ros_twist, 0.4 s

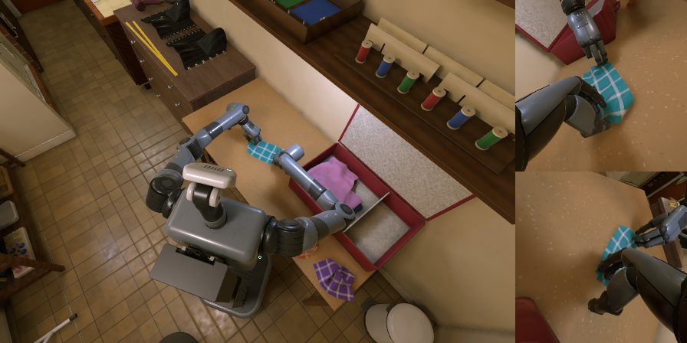R 564 -114 28, 20 -30 -93, 24 94 -25, 57, tips 16 12 123, 27 87 124, 6 83 125, -13 40 67. L 653 102 35, -2 1 -100, 9 100 1, 22, tips 17 -28 124, 25 -68 125, 6 -66 125, -13 -41 63. Base. Camera -125 -187 1218, 45 15 -88, 32 -95 0

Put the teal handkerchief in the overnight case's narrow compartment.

right_twist: {linear: {x: 0.002, y: 0.001, z: 0.020}, angular: {x: 0.00, y: 0.00, z: 0.00}}
right_gripper: {position: 0.057}
right_thumb: {thumb_x: 0.000, thumb_y: 0.000, thumb_z: 0.000}
right_index: {index_x: -0.002, index_y: -0.019, index_z: 0.003}
right_middle: {middle_x: 0.000, middle_y: 0.000, middle_z: 0.000}
right_ring: {ring_x: 0.000, ring_y: 0.000, ring_z: 0.000}
left_twist: {linear: {x: 0.000, y: 0.004, z: 0.008}, angular: {x: 0.00, y: 0.00, z: 0.00}}
left_gripper: {position: 0.034}
left_thumb: {thumb_x: 0.000, thumb_y: -0.005, thumb_z: 0.001}
left_index: {index_x: -0.002, index_y: 0.003, index_z: 0.001}
left_middle: {middle_x: 0.000, middle_y: -0.003, middle_z: 0.000}
left_ring: {ring_x: 0.000, ring_y: 0.001, ring_z: 0.004}
cmd_vel: {linear: {x: 0.000, y: 0.000}, angular: {z: 0.000}}
